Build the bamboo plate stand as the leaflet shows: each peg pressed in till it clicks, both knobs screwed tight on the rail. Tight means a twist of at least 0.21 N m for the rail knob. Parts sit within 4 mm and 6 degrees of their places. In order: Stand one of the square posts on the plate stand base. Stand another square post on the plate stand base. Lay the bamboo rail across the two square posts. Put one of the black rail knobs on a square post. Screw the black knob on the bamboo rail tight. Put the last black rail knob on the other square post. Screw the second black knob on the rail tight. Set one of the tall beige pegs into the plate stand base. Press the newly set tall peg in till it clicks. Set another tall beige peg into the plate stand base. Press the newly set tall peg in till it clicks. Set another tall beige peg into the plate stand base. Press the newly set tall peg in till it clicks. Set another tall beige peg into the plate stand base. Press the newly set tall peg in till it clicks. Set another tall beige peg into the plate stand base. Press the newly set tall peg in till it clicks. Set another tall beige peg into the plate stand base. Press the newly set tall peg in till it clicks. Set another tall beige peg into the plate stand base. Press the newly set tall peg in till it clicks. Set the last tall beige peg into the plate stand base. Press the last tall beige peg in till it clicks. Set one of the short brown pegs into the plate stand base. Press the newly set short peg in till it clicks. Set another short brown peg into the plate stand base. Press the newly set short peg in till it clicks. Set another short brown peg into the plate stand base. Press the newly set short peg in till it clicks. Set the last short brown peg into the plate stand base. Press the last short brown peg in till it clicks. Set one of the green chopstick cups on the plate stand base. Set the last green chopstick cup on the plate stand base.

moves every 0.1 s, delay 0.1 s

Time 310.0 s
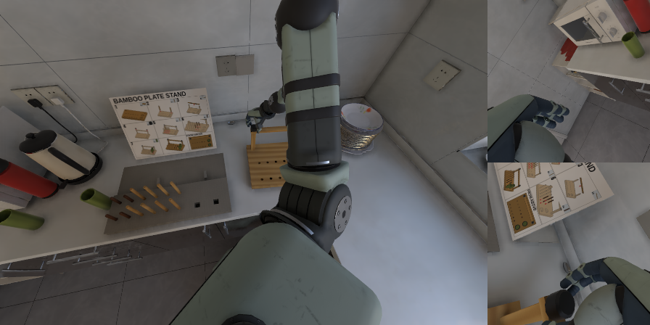C557 R511629381500600500428500570042t513512604i520566606m505566605r492534555e523523329 L357587208500600500599500488081t513510603i518411604m503411605r489410602e440506220 E452556

R501499498500447500500
R501499498500447500500
R501499498500450500500
R501500499500453500500m500499500
R501499499500462500500t500504500i500496500m500496500
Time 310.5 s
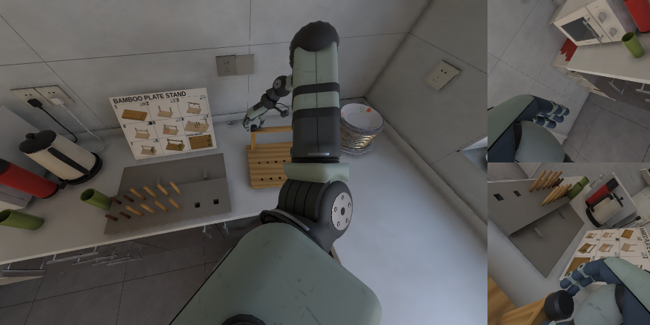C557 R511629381500600500402500479042t513512604i520566606m505566605r492534555e534537339 L357587208500600500599500488081t513510603i518411604m503411605r489410602e440506220 E452556

R501499498500472500500t500508500i500493500m500493500
R500499498500484500500t500510500i500492500m500495500
R500499498t500504500m500495500
R500499497499501500500t500503500i500495500m500495500
R500499498500503500500t500500499i500498500m500499500
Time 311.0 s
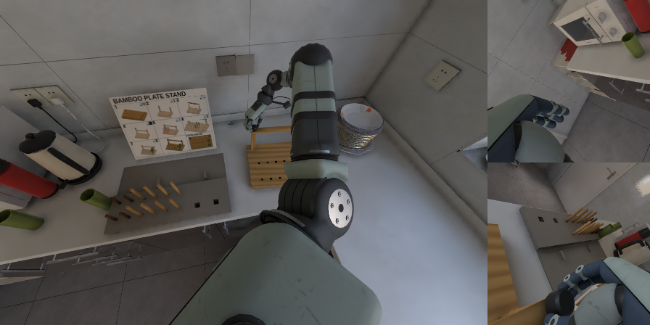C557 R512629381500600500416500446026t513520604i520558606m505559605r492534555e537547344 L357587208500600500599500488081t513510603i518411604m503411605r489410602e440506220 E452556

R500499499500508500500t501511497i499494498m500496498r500500499
R500499498500516500500t502521494i499491497m500492496r500500497
R499499498500527500500t503524492i499489496m500490495
R499498498500536500500t504523492i499488496m500491496
R500498498501544500500t504524492i498487496m500490496r500500498
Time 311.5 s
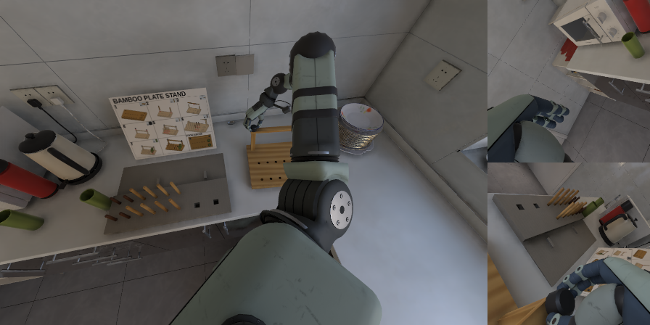C557 R511629381500600500403500475021t512522604i520556605m505556604r492534553e535542341 L357587208500600500599500488081t513510603i518411604m503411605r489410602e439506220 E452556

R500498498501549500500t504523493r500500498
R499498499500551500500t504522493i498488497m499491497r500500498
R499499499500552500500t504519494i498490498m499492498r500500498
R499499499500552499500t504517495i498491498m500493498r500500498
R499499499500552499500t503515496i499492498m500494498r500501498
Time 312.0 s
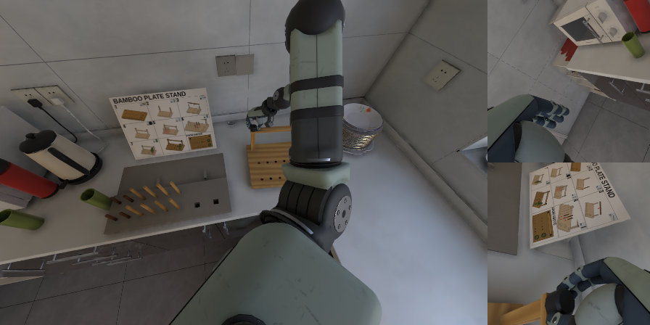C557 R511629381500600500423500563022t512522604i520557605m505556605r492534550e528526332 L357587208500600500599500488081t513510603i518411604m503411605r489410602e439506220 E452556

R499500499501551500500t503512497i499492498m500496499
R500500499501548500500t502511497i499493498
R500500499500549499500t502509498i499494498m500497499r499501499
R500500499500549499500t502510498
R499500500501550500500t503512497i499493498m500496498
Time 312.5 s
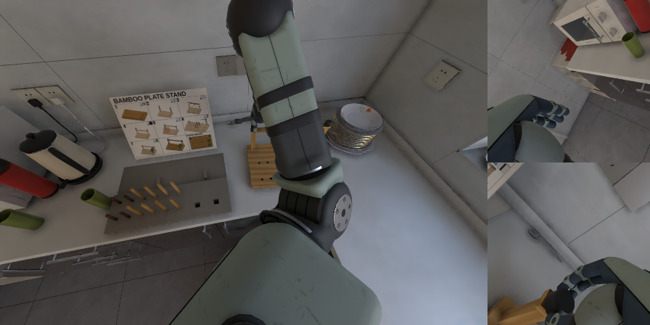C557 R512629381500600499506501600023t512521604i520557605m505556605r491535548e506521321 L357588208500600500599500488081t513510603i518411604m503411605r489410602e440506221 E452556

R500500500501551500500t503514496i499492498m500495498r500501499
R500500500500553500500t503515496
R500500500500552499500t503516496i499491498m500494498
R500500500500552499500
R500500499500552500500
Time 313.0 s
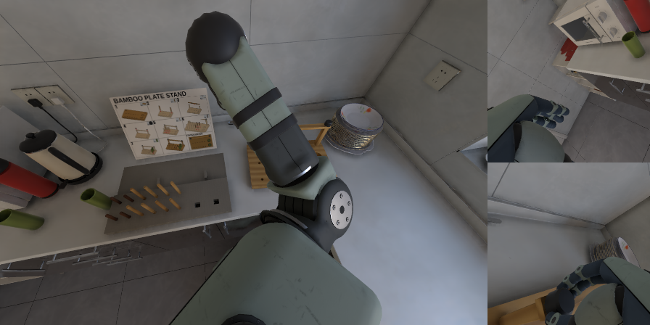C557 R512629382500600500585500552022t513522604i520557605m505556605r491536547e491529317 L357588208500600500599500488081t513510603i518411604m503411605r489410602e440506220 E452556

R501500499500553500500t503515496
R501499499500553500500
R501499499500552500500t503513497i498492498m500495499
R501499498500551500500t503512497
R501499498500550501500
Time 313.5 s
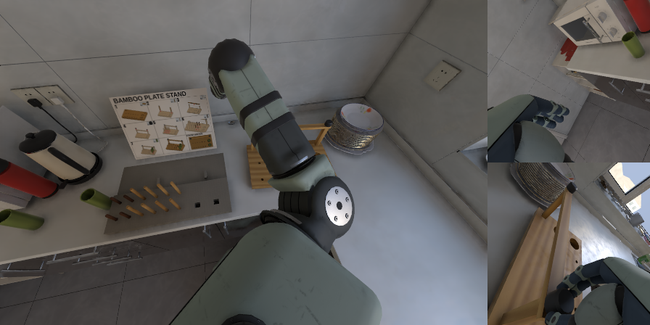C557 R512629381500600501590500456022t513522604i520557605m505556605r491536547e495540330 L357588208500600500599500488081t513510603i518411604m503411605r489410602e440506220 E452556

R501500498500547501500t502512497i499493498m500496498
R501499498500542500500t502511497
R501499498499532500500
R501499498500521500500
R500499498500510500500t502513497i499492498
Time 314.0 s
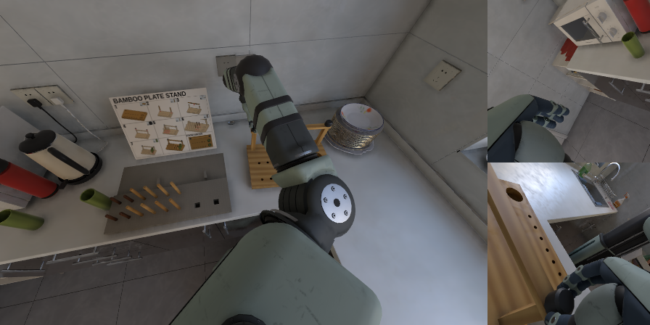C557 R512629381500600500535500406022t513521604i520557605m505556605r491536547e506551340 L357587208500600500599500488081t513510603i518411604m503411605r489410602e440506220 E452556

Rt503515496m500495499
hold
hold
R501499498500498500500t501509498i499495499m500497499
R501499498500497500500t500501500i500499500m500499500
R501499499500497500500t500499500i500501500m500501500
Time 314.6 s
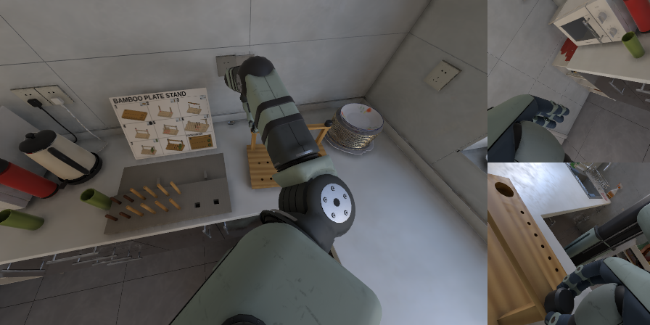C557 R512629381500600500532500405022t513522604i520557605m506556605r491536547e508552341 L357588208500600500599500488081t513510603i518411604m503411605r489410602e440506220 E452556

R501499499500496500500
R501499499500492500500t500499500i500501500m500501500
R500499498500485500500i500501500m500502500
R500499498501472500500t500496500i500504500m500505500
R500499499501461501500t500493500i500508500m500508500r500499503
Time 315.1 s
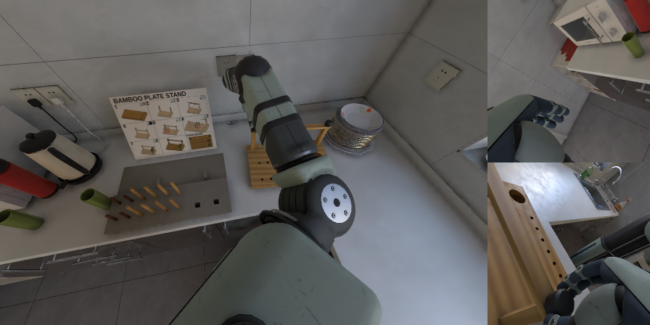C557 R512629381500600500545499411027t513519604i520559606m505558605r491536547e505551340 L357587208500600500599500488081t513510603i518411604m503411605r489410602e440506220 E452556

R500499499500454500500r500499504
R500499499500450500500r500499504
R500499499500449500500r500499505e478475471
R501499499500448500500r500499504
R501499499500448500500i499500500r500499504
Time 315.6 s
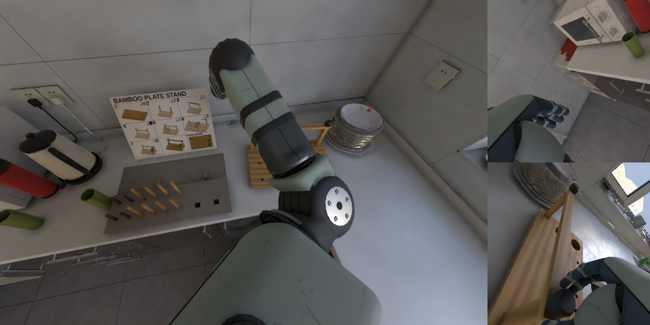C557 R512629381500600500597500477041t513513604i521566606m506566605r491535552e494539328 L357588208500600500599500488081t513510603i518411604m503411605r489410602e440506220 E452556

R501499499501448500500
R500500500500447500500
R500499500500448500500
R500499500500449501500
R501500500500448501500
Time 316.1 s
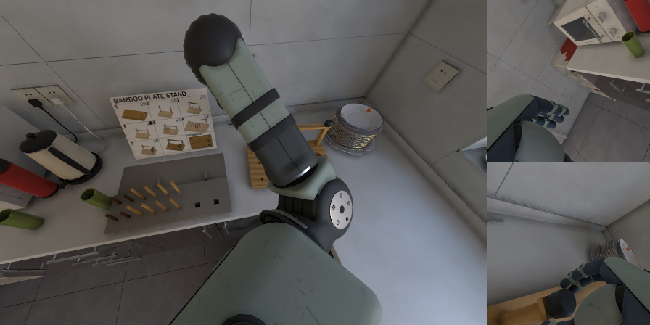C557 R512629382500600499573500569042t513512604i520566606m505566605r491534555e490528316 L357588208500600500599500488081t513510603i518411604m503411605r489410602e440506220 E452556

R501500500500449501500
R501500500500450501500
R501499500501451500500
R501499500501452500500e547499522
R501499500500451501500
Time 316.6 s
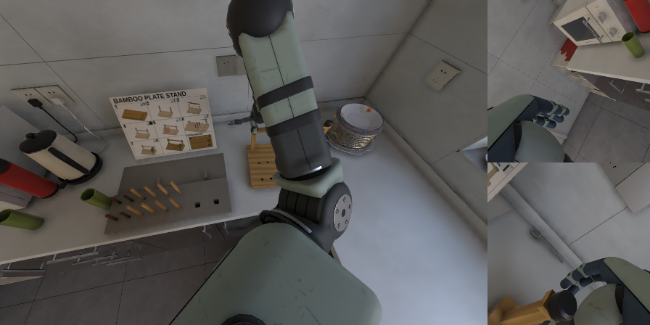C557 R511629381500600500487500599042t513512604i520566606m505566605r491534555e508521322 L357588208500600500599500488081t513510603i518411604m503411605r489410602e440506220 E452556

R500499500499449501500
R501499499500447500500
R501499499500447500500
R501500499499447500500
R501500499500447501500
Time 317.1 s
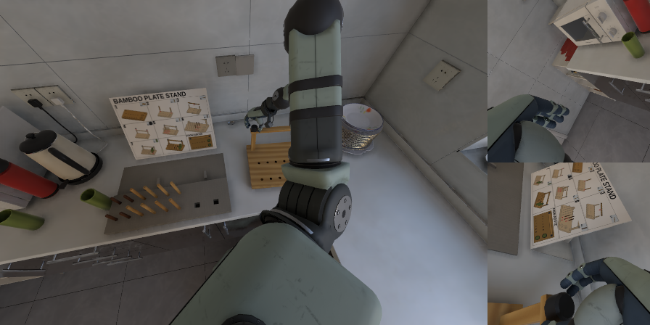C557 R511629381500600500411500546042t513512604i520566606m505566605r491534555e529527333 L357588208500600500599500488081t513510603i518411604m503411605r489410602e439506220 E452556

R501499499500450501500
R501499498500455500500t500501500i500499500m500499500
R501499498500463500500t500504500i500496500m500495500
R501499498500472500500t500508500i500492500m500492500
R501499498500485500500t500510500i500494500m500495500
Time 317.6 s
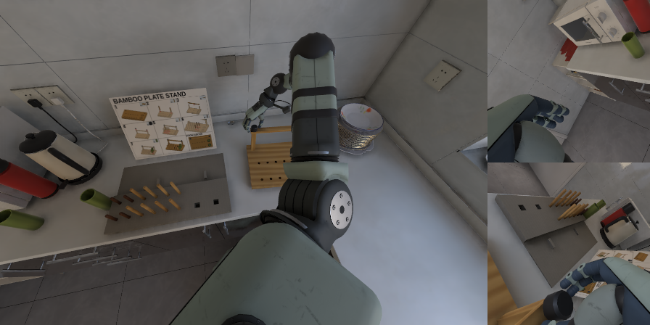C557 R512629381500600500408500460039t513513605i520565606m505565605r491534555e536544342 L357588208500600500599500488081t513510603i518411604m503411605r489410602e439506220 E452556

R500499498500496500500t500504500i500494500m500494500
R500499498500502500500t500504500i500495500
R499499498500503500500t500503499i500497499m500498499
R500499498500509500500t501514496i500494498m500495497r500500498
R500499498500517500500t502522493i499491497m499492496
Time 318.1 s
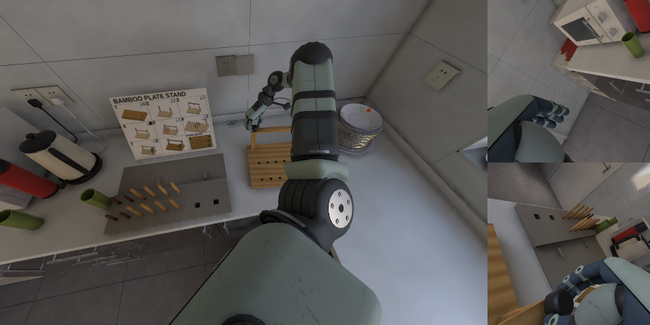C557 R512629381500600500413500450025t513520605i520557606m505557605r491534555e537546343 L357588208500600500599500488081t513510603i518411604m503411605r489410602e439506220 E452556

R499499498500527500500t502520494r500500497
R499498498500537500500i498489497m499491497
R500498498500544499500r500500498
R499499499500549499500m500492498r500500498
R499499499501551500500t504517495i499491498m500493498r500500498
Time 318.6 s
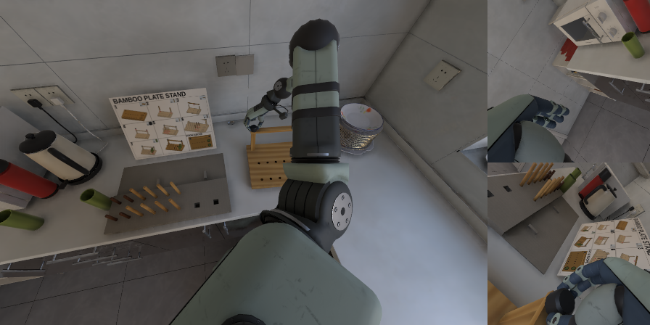C557 R511629381500600500400500505021t511522604i520556605m505556604r491534552e533535338 L357588208500600500599500488081t513510603i518411604m503411605r489410602e439506220 E452556

R500499499501552500500t504516495i499492498m500494498r500500498
R500499499500552500500t504515496i499493498m500495498r500501498
R500499499500552499500t503513496r500501498
R499499499500551499500t503512497r500501498
R499500499501549500500m500496499
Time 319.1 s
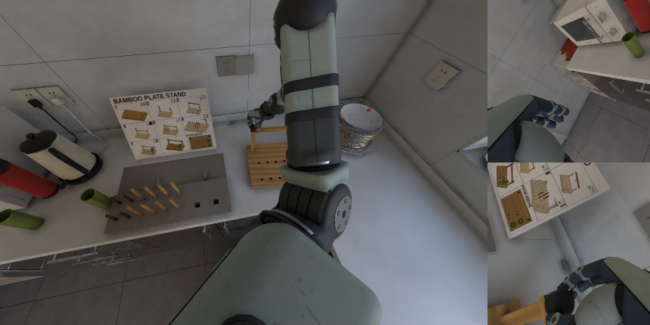C557 R512629381500600499448500586022t512522604i520557605m505556605r491535549e520522327 L357588208500600500599500488081t513510603i518411604m503411605r489410602e439506220 E452556

R499500499501547500500t502513497r500501499
R500500499500548499500m500495499r500501499
R500500500500550499500
R500500500500552500500e466517489
R500500500500553500500
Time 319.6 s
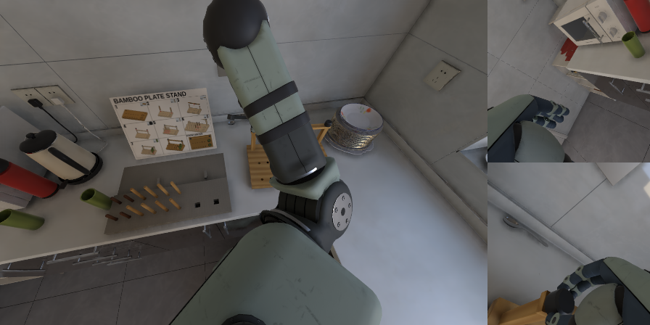C557 R512629382500600500536500593022t512522604i520557605m505556605r491536547e496524317 L357588208500600500599500488081t513510603i518411604m503411605r489410602e440506221 E452556

R500500499500552500500
R500500499500552500500t503512497i499494499m500496499
R500500499500552500500
R500499499500552500500t503511497
R500499499500552500500
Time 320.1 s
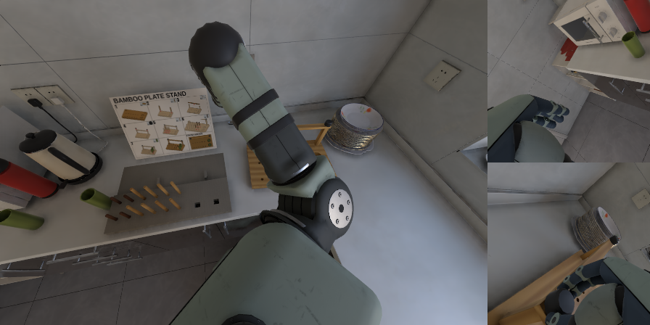C557 R512629382500600501598500521022t512522604i519557605m505556605r491536547e491533321 L357587208500600500599500488081t513510603i518411604m503411605r489410602e440506220 E452556

R501500499500552500500t502510497
R501499499499551500500m500496498
R501499498499550501500
R501499498500547501500t502511497
R501499498500540500500t502513497i499493498m500495499
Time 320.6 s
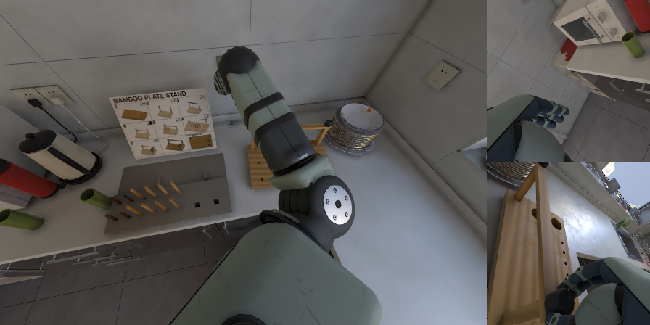C557 R512629381500600500572500431022t513522604i519557606m505556605r491536547e500546335 L357587208500600500599500488081t513510603i518411604m503411605r489410602e440506220 E452556

R501499498500530500500t502514496i499492497m500495498
R500499498500519500500
R500499498500509500500i499492498
Rt503516496m500494498
Rt503517495i499491498
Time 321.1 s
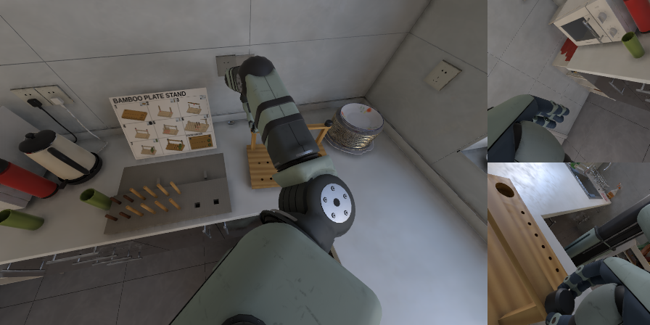C557 R512629381500600500531500405022t512522604i519557605m505556605r491536547e508552341 L357587208500600500599500488081t513510603i518411604m503411605r489410602e440506220 E452556

hold
R500499498500499500500t502509498i499494499m500496499
R501499498501498500500t500501500i500499500m500499500
R501499499501497501500t500499500i500501500m500501500
R500498499500497501500
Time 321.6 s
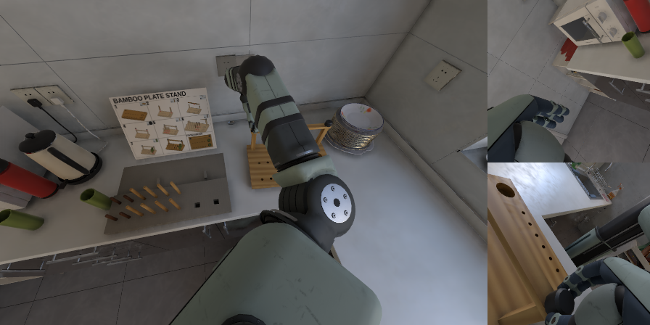C557 R512629381500600500532500405023t512521604i519558605m505556605r491536547e508552341 L357587208500600500599500488081t513510603i518411604m503411605r489410602e440506220 E452556

R501499499500495500500t500500499i500501500m500501500
R501499498500489500500t500499500i500501500m500501500
R500499498500480500500t500496500i500504500m500505500
R500499499500468500500t500492500i500507500m500510500r500499504
R500499499500458500500t500493500
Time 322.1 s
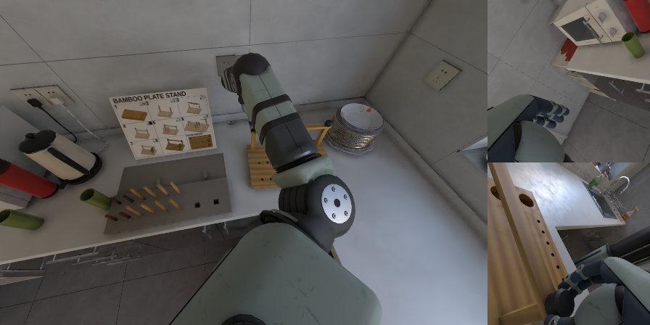C557 R512629381500600500555500416030t512518604i520561606m505560605r491536547e504550339 L357587208500600500599500488081t513510603i518411604m503411605r489410602e440506220 E452556

R500499498501453500500t500496500m500504500r500499504
R500499498501450500500r500499504
R501499499500448500500r500499504e478476471
R501499500500448500500
R500499500500449500500r500500502
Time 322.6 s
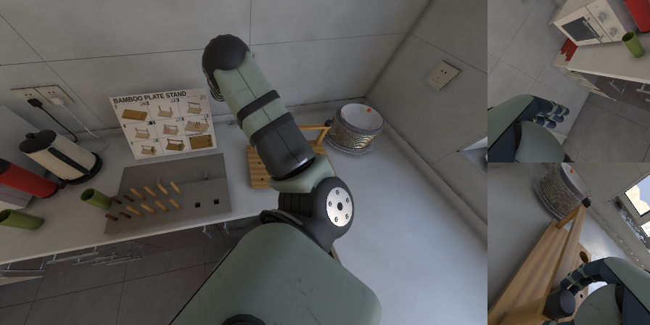C557 R512629381500600499600500494041t512512604i520566606m505566605r491534554e493538327 L357588208500600500599500488081t513510603i518411604m503411605r489410602e440506220 E452556

R500499500501449500500
R501499500501448500500m501500500
R501499499500448500500
R500500500500449501500
R500500500500449501500
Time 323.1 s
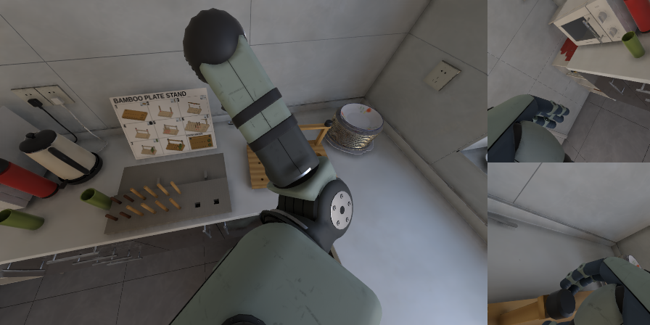C557 R512629381500600500560500580041t512512604i520566606m506566605r491534555e491528316 L357588208500600500599500488081t513510603i518411604m503411605r489410602e440506221 E452556

R501500500500450500500
R501499500500451500500
R501499500500452501500e547494522
R501499500500452501500
R501499500500450501500
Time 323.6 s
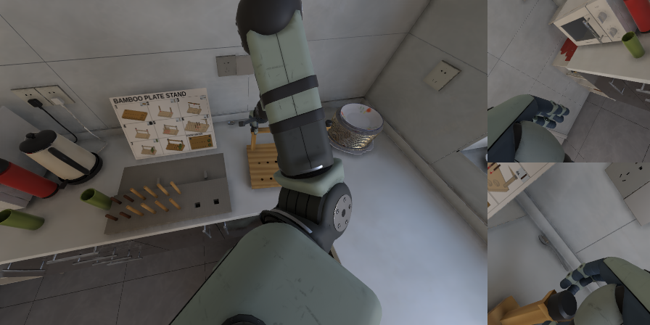C557 R511629381500600500473500596041t512512604i520566606m506566605r491534555e509521323 L357588208500600500599500488081t513510603i518411604m503411605r489410602e440506220 E452556

R500499500500449501500
R500499500500448501500
R501499499500447500500
R501500499500447500500
R501500499500449500500
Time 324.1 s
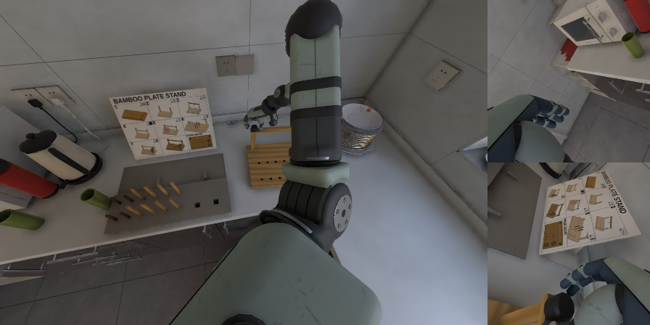C557 R511629381500600500405500531041t512512604i520566606m506566605r491534555e529529334 L357588208500600500599500488081t513510603i518411604m503411605r489410602e439506220 E452556

R501499498500453500500
R501499498500458500500t500502500i500498500m500498500
R501499498500467500500t500506500i500494500m500494500
R501499498500477500500t500509500i500491500m500491500
R501499498499489500500t500509500i500494500m500495500
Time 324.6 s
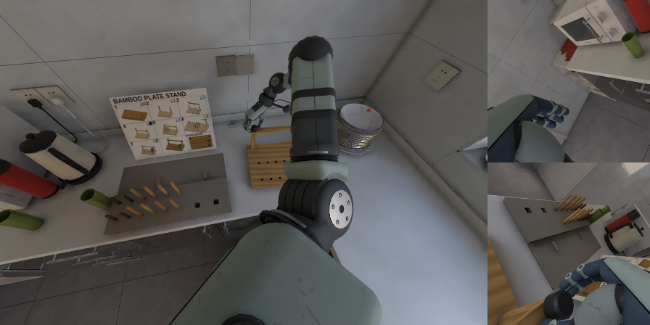C557 R512629381500600501410500456034t512516604i520562606m506563605r491534555e535544342 L357588208500600500599500488081t513510603i518411604m503411605r489410602e439506220 E452556

R500499498499499500500t500503500i500495500m500495500
R500499498500503500500t501503499i500497499m500498499
R500499498501505500500t501513497i499492498m499493498r500500498
R500499499500512500500t502523493i499488496m499490496
R499498499500520500500t503524492i499488496m499489496r500500498
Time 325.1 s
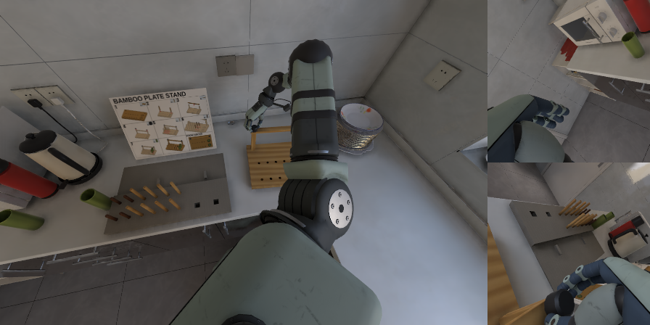C557 R512629381500600500410500457023t512521604i520557605m505556605r491534554e536545343 L357588208500600500599500488081t513510603i518411604m503411605r489410602e440506220 E452556

R499498498500531500500t503524492i498486496m500489496r500500498
R499498498500540500500t503516496i498490498m500493498r500500498
R500498498501546499500t503514496i498491498m500494498r500500498
R500499498501549499500t504512497i499492498m500495498r500500498
R500499499500550500500t504511497i499493498r500500498
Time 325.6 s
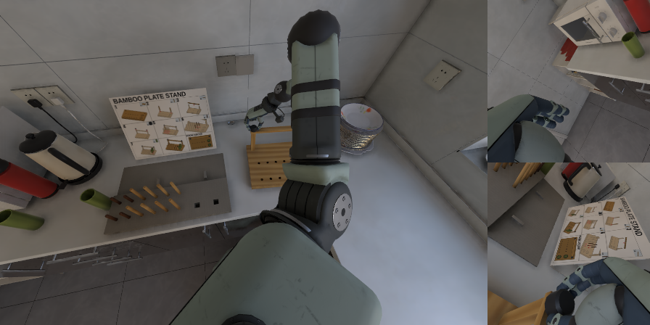C557 R511629381500600500403500525022t511522604i520556605m505556605r491534551e531533337 L357588208500600500599500488081t513510603i518411604m503411605r489410602e439506220 E452556

R500499499500552500500t504511498m500496499r500501498
R500499499500551499500r500501498
R500500499501551499500t503512497r500501498
R500500499501550499500
R499500499500549500500t503511497r500501498
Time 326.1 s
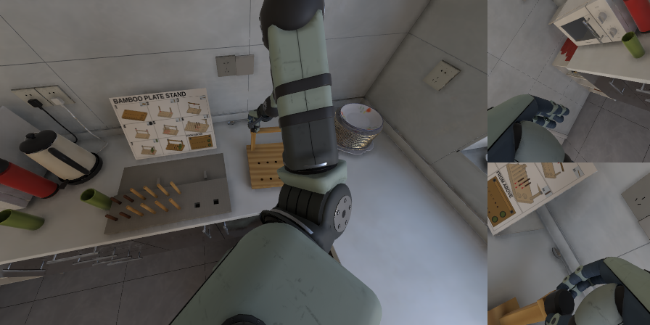C557 R512629381500600500465500594022t512521604i520556605m505556605r491535548e517522326 L357588208500600500599500488081t513510603i518411604m503411605r489410602e439506220 E452556

R499500500500549500500
R500500500500550499500
R500500499500550499500t503512497
R500500499500551500500t503513497
R500500500500552500500i499492498
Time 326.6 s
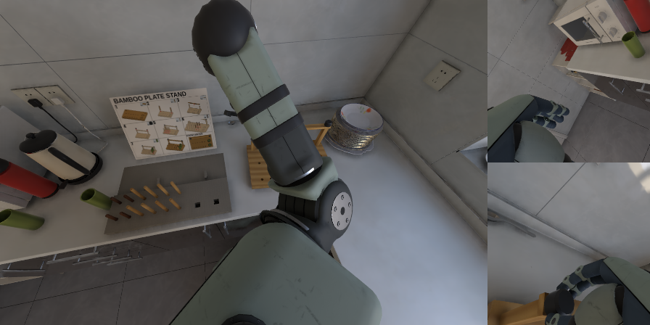C557 R512629382500600500555500584022t512521604i520556605m505556605r491536546e494525317 L357588208500600500599500488081t513510603i518411604m503411605r489410602e440506220 E452556

R500500500500552499500
R500500499500552500500
R500500499500552500500
R500499499500552500500
R500499499500551500500t503511497
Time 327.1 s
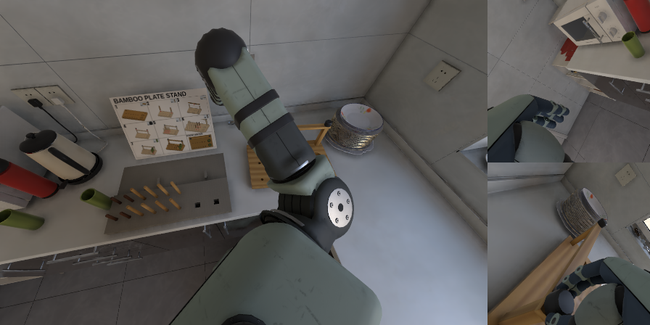C557 R512629382500600501600500500022t512521604i520556605m505556605r491536546e491535323 L357588208500600500599500488081t513510603i518411604m503411605r489410602e440506220 E452556

R501499498500550501500
R501499498500550501500
R501499498500548500500
R500499498500544500500
R500499498500535501500
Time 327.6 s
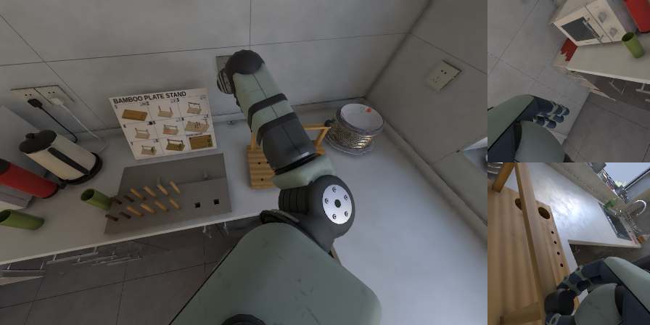C557 R512629381501600501559500419022t512521604i520556605m505556605r491536546e501548337 L357588208500600500599500488081t513510603i518411604m503411605r489410602e440506220 E452556

R501499498500525501500
R501499498500514500500t503513497i498492498
hold
hold
R500499499500499501500t502510498i499493498
